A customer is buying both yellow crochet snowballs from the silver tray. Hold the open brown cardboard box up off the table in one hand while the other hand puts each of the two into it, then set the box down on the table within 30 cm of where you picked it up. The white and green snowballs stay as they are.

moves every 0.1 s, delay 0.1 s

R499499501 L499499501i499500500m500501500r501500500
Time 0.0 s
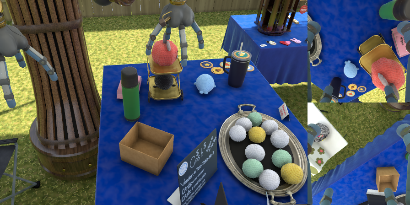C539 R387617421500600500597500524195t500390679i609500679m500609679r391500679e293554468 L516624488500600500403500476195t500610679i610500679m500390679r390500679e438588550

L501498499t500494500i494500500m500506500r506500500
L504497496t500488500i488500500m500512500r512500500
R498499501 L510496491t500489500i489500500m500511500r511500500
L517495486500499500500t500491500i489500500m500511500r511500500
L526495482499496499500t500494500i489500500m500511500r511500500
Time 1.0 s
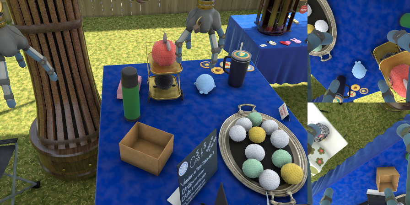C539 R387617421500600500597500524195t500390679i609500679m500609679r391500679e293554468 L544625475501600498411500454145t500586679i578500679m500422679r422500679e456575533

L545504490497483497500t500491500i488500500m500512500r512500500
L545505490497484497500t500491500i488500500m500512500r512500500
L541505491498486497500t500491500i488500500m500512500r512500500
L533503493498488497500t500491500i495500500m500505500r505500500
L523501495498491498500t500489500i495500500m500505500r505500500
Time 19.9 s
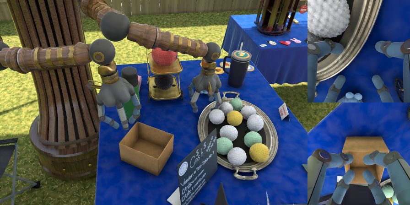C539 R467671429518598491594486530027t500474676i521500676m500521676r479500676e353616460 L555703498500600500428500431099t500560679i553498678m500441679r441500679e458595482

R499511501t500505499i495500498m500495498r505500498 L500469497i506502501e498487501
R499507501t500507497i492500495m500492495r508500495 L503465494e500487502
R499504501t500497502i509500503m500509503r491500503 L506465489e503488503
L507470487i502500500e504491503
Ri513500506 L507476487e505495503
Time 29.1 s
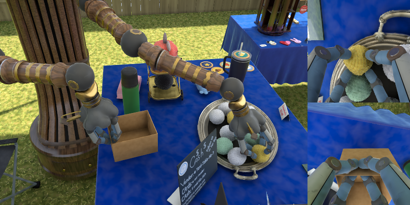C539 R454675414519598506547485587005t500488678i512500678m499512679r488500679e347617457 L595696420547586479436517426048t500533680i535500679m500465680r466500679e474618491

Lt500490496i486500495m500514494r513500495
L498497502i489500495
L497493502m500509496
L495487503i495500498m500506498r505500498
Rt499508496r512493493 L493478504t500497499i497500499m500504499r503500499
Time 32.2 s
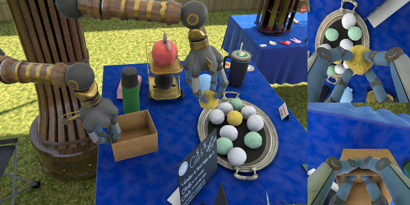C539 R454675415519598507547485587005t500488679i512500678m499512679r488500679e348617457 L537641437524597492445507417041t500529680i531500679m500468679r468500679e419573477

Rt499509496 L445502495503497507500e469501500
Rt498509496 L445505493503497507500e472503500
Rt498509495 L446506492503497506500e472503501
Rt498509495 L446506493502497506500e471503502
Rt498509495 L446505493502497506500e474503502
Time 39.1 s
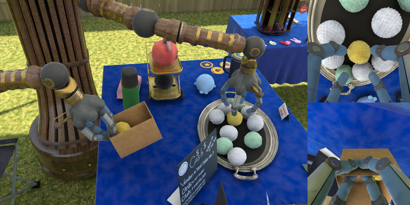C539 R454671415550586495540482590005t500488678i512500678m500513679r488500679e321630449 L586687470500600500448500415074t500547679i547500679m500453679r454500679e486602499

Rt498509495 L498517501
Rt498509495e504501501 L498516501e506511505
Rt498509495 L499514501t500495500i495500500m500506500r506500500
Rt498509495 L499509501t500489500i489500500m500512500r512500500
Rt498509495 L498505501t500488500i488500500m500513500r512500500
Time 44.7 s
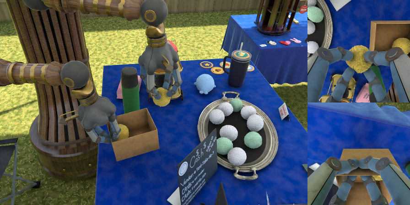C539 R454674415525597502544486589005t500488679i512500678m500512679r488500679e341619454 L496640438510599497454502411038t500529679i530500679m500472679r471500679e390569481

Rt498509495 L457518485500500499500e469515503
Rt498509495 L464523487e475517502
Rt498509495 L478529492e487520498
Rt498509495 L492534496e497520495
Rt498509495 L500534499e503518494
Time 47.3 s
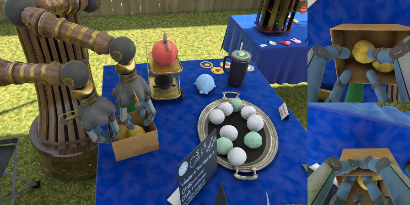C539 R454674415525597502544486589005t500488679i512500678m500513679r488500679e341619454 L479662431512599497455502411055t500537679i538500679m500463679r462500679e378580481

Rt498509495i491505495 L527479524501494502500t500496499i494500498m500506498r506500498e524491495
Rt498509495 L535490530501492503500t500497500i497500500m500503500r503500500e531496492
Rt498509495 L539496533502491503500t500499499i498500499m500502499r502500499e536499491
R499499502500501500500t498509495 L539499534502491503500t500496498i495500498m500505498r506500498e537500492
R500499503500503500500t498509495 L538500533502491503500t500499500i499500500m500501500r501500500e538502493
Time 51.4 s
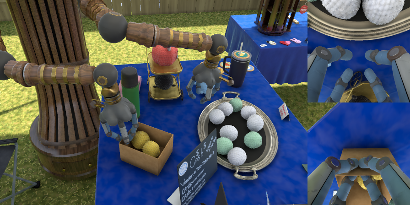C539 R466690429517598491594487531008t500486679i514499679m499514680r486501680e353626461 L549693498488599508515510402044t500532679i532500678m500468678r468500679e456599481

R499497501t500494499i507501500m501507499r494499499 L497517503e501512500
R499493501t500488499i512500500m501511499r489499499 L497516501e501513500
R498489501t500490500i509500500r491500500 L498515501e503513501
R498480500 L499511501e502510501
R498472501i503500500m500504500r497500500 L499508501e504507500
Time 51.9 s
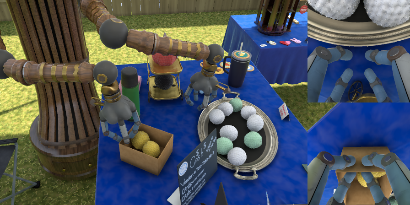C539 R466687429517598491594487531030t500474679i525500678m500524678r476500679e352623460 L548704499488599508515510402044t500532679i532500678m500468678r468500679e457605481

R498464502t500494500i508500500m500507500r492500500 L500503500
R496461502t500488500i513500500m500512500r487500500 L501500500
R495456502t500485500i515500500m500515500r485500500e502477499 L502499499
R495455503t500490500e501474499 L503499497
R495460503 L504500496
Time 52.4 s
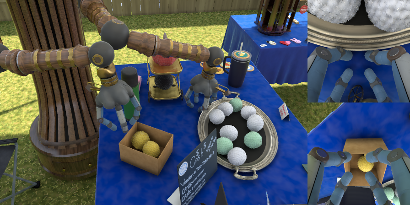C539 R465666429517598491594486531058t500460679i538500678m500538678r462500679e351612458 L549706498488599508515510402044t500532679i531499678m500468678r468500679e458605481

R496468503 L504500495i502502501
R497478502 L504499493500499499500
R498486502 L505499490t500502501i503504502
R498493501 L505500489i503504502
L505500489500499500500t500503501i504505502
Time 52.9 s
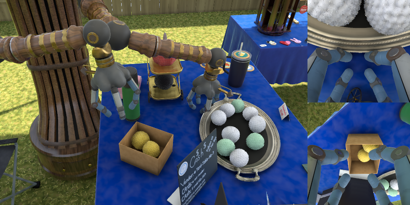C539 R463653430517598491594486531065t500458679i542500678m500542678r458500679e352607458 L551706495489599508516510402042t500530678i530497678m500468678r468500679e459606482

L505500489t500504501
L505500490i504505501
L505500490499499501500
L505500489i504505501e509503505
L504500490i504504501e509502505
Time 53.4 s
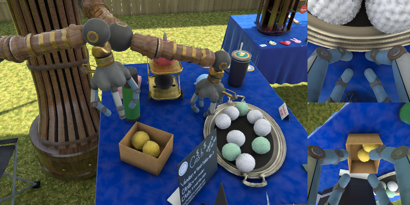C539 R463653430517598491594487531065t500458679i542500678m500542678r458500679e352607458 L555706489489599508518510402045t500533679i531500679m500468678r468500679e462608483

L503500491500500500500i505504502e507503503
L503500493
L501500495t500499500
L501499496
L501500497499500500500i503503501
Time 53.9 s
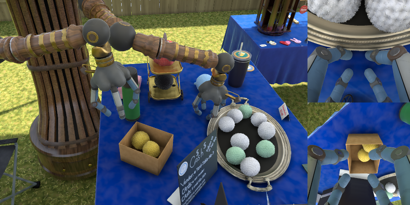C539 R463653430517598491594486531065t500458679i542500678m500542678r458500679e352607458 L556706485489599508519510402045t500533679i533500679m500468678r468500679e463608484

hold
hold
Li503503501
L499499499500500501500
L499499499500499501500
L499500499
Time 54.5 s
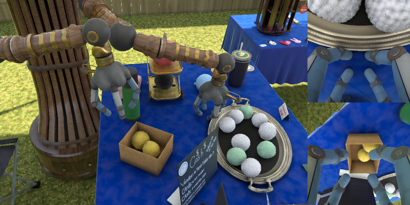C539 R463653430517598491594487531065t500458679i542500678m500542678r458500679e352607458 L557706484489599508520510402044t500532679i533500679m500468678r468500679e464608484

L499500499500498500500
L498500499500497500500
L499500498499497500500i502502500
L499500497499497500500
L499499497500496501500
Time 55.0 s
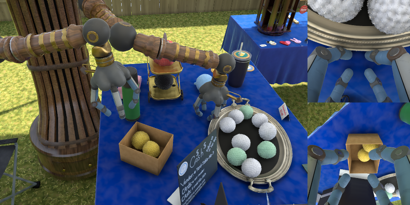C539 R463653430517598491594487531065t500458679i542500678m500542678r458500679e352607458 L557706483489599507524510403044t500532679i533500679m500468678r468500679e464608484

L499499496500495501500i501502501
L499499496500494500500
L500499495500495500500
L500500493500495500500t500503501
L502500492499496500500
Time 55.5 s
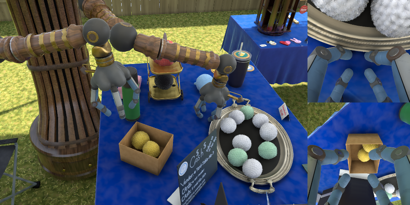C539 R463653430517598491594487531065t500458679i542500678m500542678r458500679e352607458 L557706481488599507533510406042t500530678i533501679m500468678r468500679e465609485

L502499490499497500500t500505502i500501500
L503500489500498500500
L503500489t500505502e509504505
L503499489500499500500t500505502e512502506
L503499489500498500500i501500501
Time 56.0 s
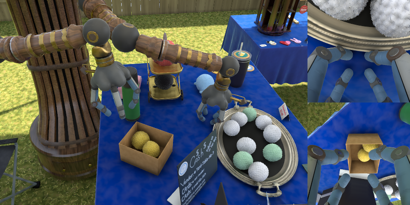C539 R463653430517598491594487531065t500458679i542500678m500542678r458500679e352607458 L559706476487599506537510408043t500531678i532501679m500468678r468500679e467610486

L504499490t500505502
L504500490499499500500i500499500
L503499489499499500500
L502499491t500505502
L502499494500499500500t500506502
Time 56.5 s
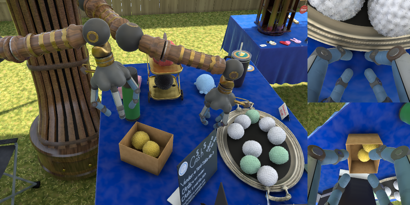C539 R463653430517598491594487531065t500458679i542500678m500542678r458500679e352607458 L561706470487599505539510409044t500531679i532500679m500468678r468500679e470611488

L502499495
L501499496
L501499497
L500499498t500506502
Lt500506502
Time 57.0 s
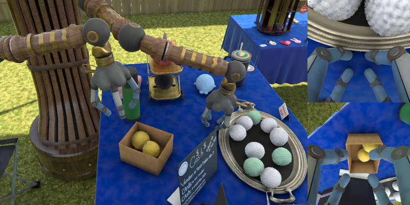C539 R463653430517598491594487531065t500458679i542500678m500542678r458500679e352607458 L562706467487599505540510409044t500532679i532500679m500468678r468500679e472612489

hold
hold
L497497503
L494493505t500508502i503500500m500496500r496500500
L493487505t500513501i509500500m500491500r491500500
L493480505t500512499i514500500m500486500r486500500
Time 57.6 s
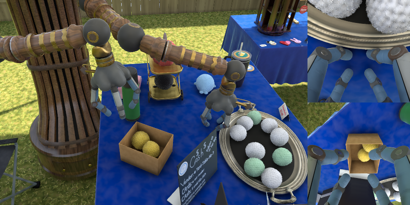C539 R463653430517598491594487531065t500458679i542500678m500542678r458500679e352607458 L561705468487599505540510409051t500538680i533500679m500467679r468500679e471611488

L493471506t500509498i514500500m500485500r485500500
Re504501502 L493464507i510500500e494481497
L493457507t500501499e495476498
L492453506e492477498
L492452507e493478499
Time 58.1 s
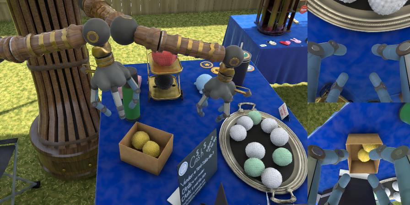C539 R463653430517598491594487531065t500458679i542500678m500542678r458500679e352607458 L558686471487599504540509409080t500550679i549500679m500450678r450500679e464598484

L493454506e495478501
L494460505
L495468504
L496478503
L498486502
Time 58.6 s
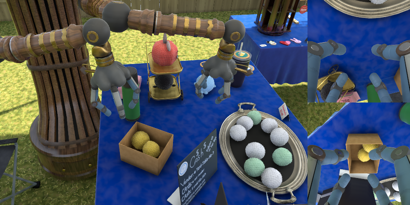C539 R463653430517598491594487531065t500458679i542500678m500542678r458500679e352607458 L555667473487599505540510409080t500550679i550500679m500450678r450500679e460588484

L498493502
hold
hold
hold
hold
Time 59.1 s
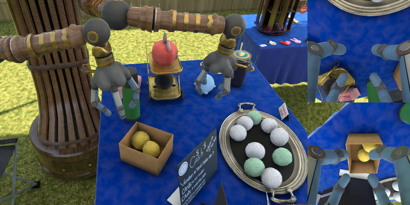C539 R463653430517598491594487531065t500458679i542500678m500542678r458500679e352607458 L554663473487599505540510409080t500550679i550500679m500450678r450500679e460587484

hold
hold
hold
hold
hold
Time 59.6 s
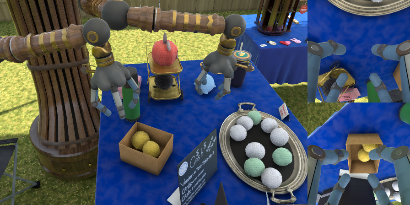C539 R463653430517598491594487531065t500458679i542500678m500542678r458500679e352607458 L554663473487599505540510409080t500550679i550500679m500450678r450500679e460587484

done
